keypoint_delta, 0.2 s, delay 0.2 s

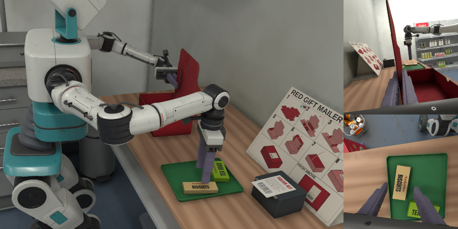R 165 671 941, 0 100 1, -14 -1 99, 66. L 89 614 1489, 29 0 -96, -96 -3 -29, 8. Base. Camera 748, 5 45 89, 100 -10 0

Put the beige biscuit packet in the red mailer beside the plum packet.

R499534502499500504501500495 L500500500508500502492500498 B500500500
